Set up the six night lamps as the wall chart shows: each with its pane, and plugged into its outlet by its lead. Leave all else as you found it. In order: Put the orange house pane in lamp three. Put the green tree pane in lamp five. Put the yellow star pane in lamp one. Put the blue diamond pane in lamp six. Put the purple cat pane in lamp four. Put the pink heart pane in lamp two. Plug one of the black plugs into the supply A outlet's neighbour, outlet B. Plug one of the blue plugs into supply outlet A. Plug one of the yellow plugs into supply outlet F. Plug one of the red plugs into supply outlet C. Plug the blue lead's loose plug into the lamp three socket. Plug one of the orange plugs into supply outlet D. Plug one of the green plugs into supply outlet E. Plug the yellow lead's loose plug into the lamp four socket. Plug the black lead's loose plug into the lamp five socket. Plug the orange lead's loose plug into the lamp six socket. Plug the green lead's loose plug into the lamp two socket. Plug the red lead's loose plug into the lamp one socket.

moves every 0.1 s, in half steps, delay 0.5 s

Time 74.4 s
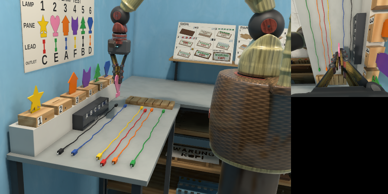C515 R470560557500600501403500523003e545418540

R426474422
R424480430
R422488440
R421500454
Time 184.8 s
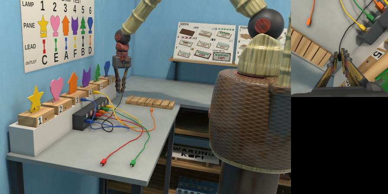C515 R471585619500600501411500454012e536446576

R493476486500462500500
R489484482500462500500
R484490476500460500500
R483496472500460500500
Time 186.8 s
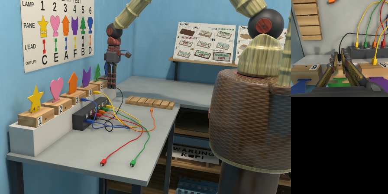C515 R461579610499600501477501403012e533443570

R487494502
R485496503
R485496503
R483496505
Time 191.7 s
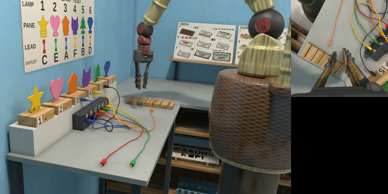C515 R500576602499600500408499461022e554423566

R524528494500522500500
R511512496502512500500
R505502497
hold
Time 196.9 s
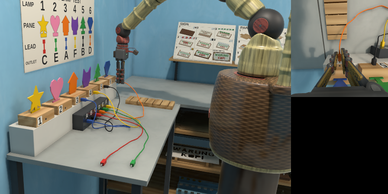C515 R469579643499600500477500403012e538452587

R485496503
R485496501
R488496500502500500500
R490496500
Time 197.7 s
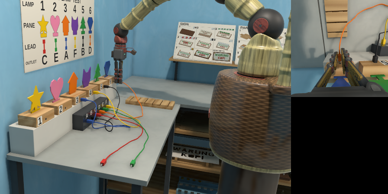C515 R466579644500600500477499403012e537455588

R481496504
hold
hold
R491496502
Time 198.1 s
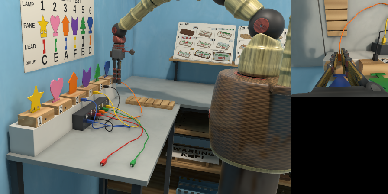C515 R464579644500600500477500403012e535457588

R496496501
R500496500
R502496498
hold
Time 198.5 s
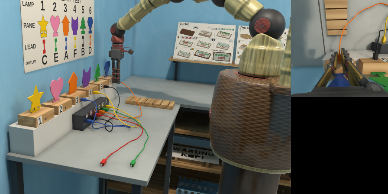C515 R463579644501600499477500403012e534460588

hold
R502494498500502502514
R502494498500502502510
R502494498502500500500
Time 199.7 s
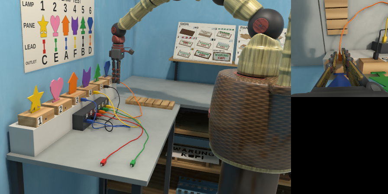C515 R463579645499600500477500403020e535457588

hold
R509470485500498500500
R516446469502494500500
R523444435502486500500
R528470402500478500500
R527490385500474500500
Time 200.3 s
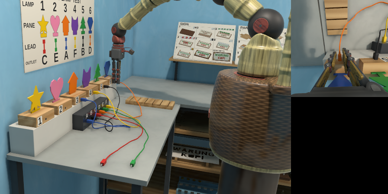C515 R463579644499600500477500403022e536457588

R523496384500474498500
R523496386498474498500
R523496386498474500500
R525496387498474500500
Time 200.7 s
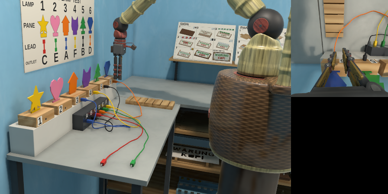C515 R467571632499600501486501401022e539443580

R525496385500474500500
R525496385500474500500
R523496384498474498500
R523498386498474498500
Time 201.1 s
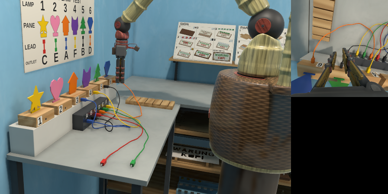C515 R471571611499600501503501400022e540435570

R522498388498474500500
R525498387498474500500
R525496387498472500500
R524496389498472500500
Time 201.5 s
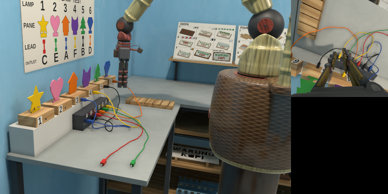C515 R475571587499600502522502403022e543427558

R524496389498474500500
R524498389498474500500
R524498389498474500500
R524496389498474500500
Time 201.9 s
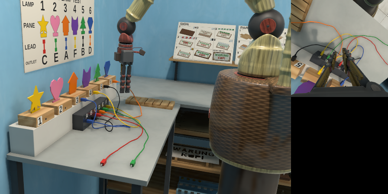C515 R479571562499600502541502409022e545422545

R522496388498474500500
R524496389498474500500
R524498389498474500500
R522498388498474500500
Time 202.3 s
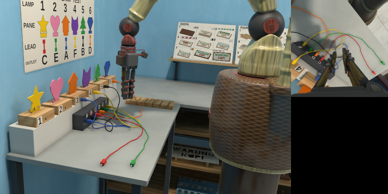C515 R483571538499600502558502418022e547418532

R522498388498474500500
R522500390498474500500
R524506391496474499500
R521524394496472499500
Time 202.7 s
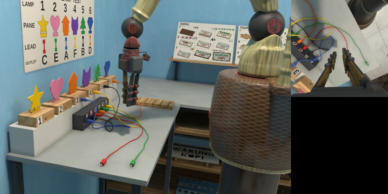C515 R488571514499600502572502431022e549417520

R519544402498470500500
R519568416498472500500
R514580429498474502500
R511574447498478502500
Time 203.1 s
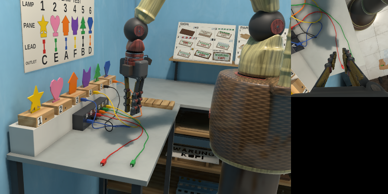C515 R492572490498600502584502446022e551417507

R508554461498484502500
R506528481498492500500
R503508495
R500496502498500502500
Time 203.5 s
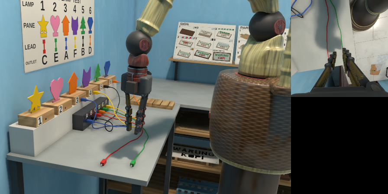C515 R495583470499600502593502464022e549424494

R502496502498500502500
hold
hold
hold
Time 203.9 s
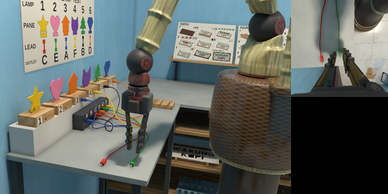C515 R496593463499600501596502474022e544433486

hold
R501496504
hold
hold
hold
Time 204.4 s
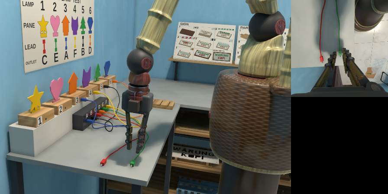C515 R496593463498600500597502474022e544433487

R504520501
R506542499500498500500
R506552499
R500544498
R502532502
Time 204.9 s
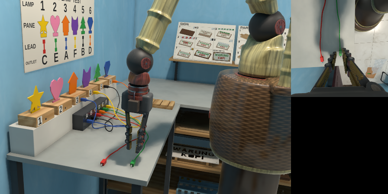C515 R496593463498600500596502474022e544433487

R504520503
R504506503
R504504503500500500478
R504504503500500500500
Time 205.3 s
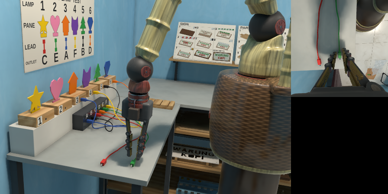C515 R496602463499600501597501475022e540441484

hold
hold
hold
hold
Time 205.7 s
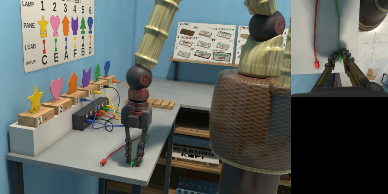C515 R496606463498600500597502475022e539443484

hold
hold
R496474507500506502500
R489448512500516502500
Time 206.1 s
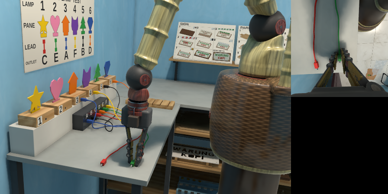C515 R497606463499600500597501475013e539443484

R480428518500526500500
R477430526500534498500
R470430527500538500500
R468434528500540500500
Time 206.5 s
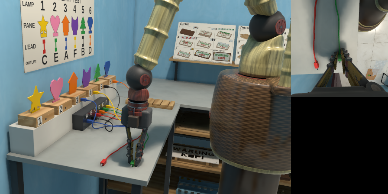C515 R497606463499600500597501475012e539443484

R466440530500538500500
R463446533500538498500
R460456535500540498500
R456464538500540500500
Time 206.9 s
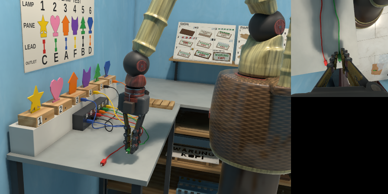C515 R493594466498600500591502458012e542434489

R451476541502538500500
R448482545502538500500
R444490548500540502500
R443494550500540502500
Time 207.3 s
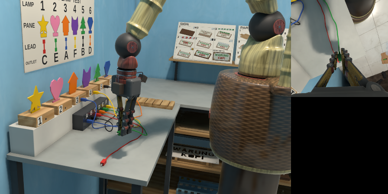C515 R485582473499600500576501434012e543428495

R443496550500538502500
R443496550500538502500
R443496550500538500500
R443496550502538500500
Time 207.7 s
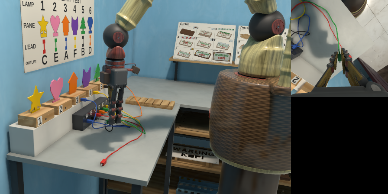C515 R475577481499600501554501416012e540427501

R441494550502540502500
R443496550500540502500
R443496550500538502500
R444498548500536502500
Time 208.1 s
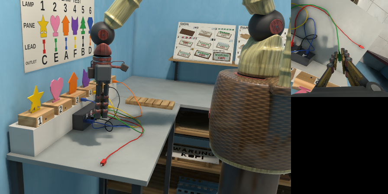C515 R462576492499600500527500404012e534431507

R447506539502528502500
R456516528502518502500
R475514513
R493502505500502502500
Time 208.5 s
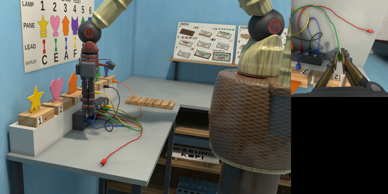C515 R449576503499600500499500400012e528437513

hold
hold
hold
R502498502
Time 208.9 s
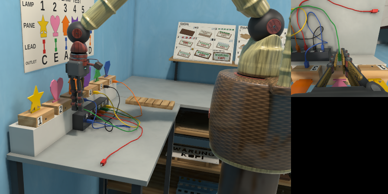C515 R437579511499600501477501403012e521445517

hold
hold
R495496503
R489496504
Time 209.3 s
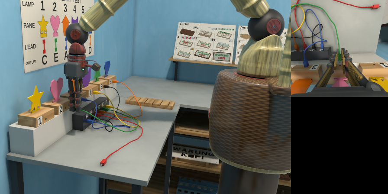C515 R437579511498600501477500403012e522445517

R485496505
R487496504
R489496504
R491496504
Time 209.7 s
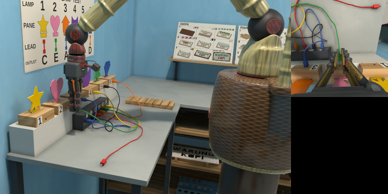C515 R437579512499600501477500403012e521445517

R487496506
R484496507
R482496507
R482498507
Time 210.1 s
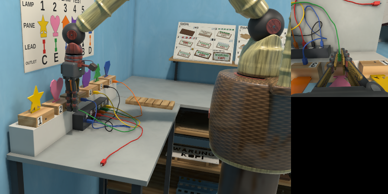C515 R434579512499600501477500403012e520447517

R487498506
hold
hold
R493498505
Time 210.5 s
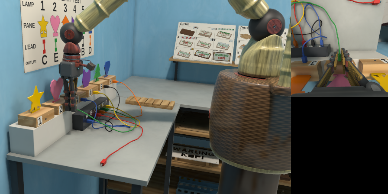C515 R432579512500600501477500403012e518449518

R497498504
R502496502
R504496501
hold
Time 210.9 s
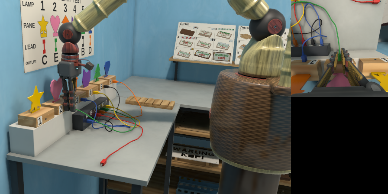C515 R431579513500600500477500403012e518451518

hold
R504496503500502502514
R504496503500502502510
hold
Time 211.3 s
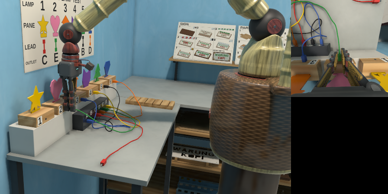C515 R431579513499600500477500403012e518450518

R504496503502500500500
hold
R504496501
hold
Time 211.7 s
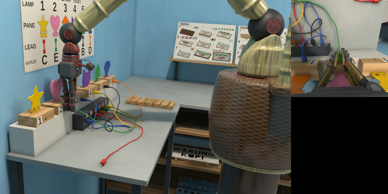C515 R431579513499600500477500403012e519449518

hold
hold
hold
R511470494498496500500
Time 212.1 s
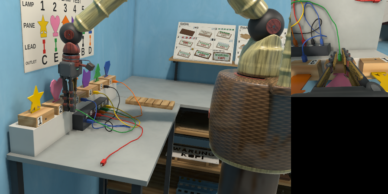C515 R431579513499600501477501403021e519449518

R521446486498488500500
R533446470498476500500
R545472456500466500500
R547490450500462500500
R543494449500460498500
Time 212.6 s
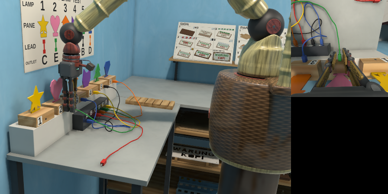C515 R431579513498600501477501403022e519449518

R545496450500460498500
R545496450500460500500
R547496450500462500500
R547496450500462498500
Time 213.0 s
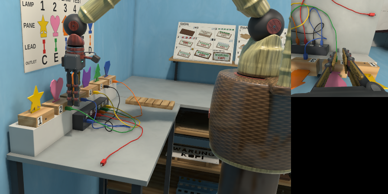C515 R438571507498600500492500400022e524440515

R547496450500460498500
R545496450498460500500
R542502451498460500500
R542506453500460500500
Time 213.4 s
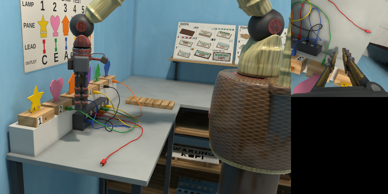C515 R446571495498600500522501402022e529436509

R541512457500462500500
R539516459500462500500
R534526462500460498500
R531534465500460500500
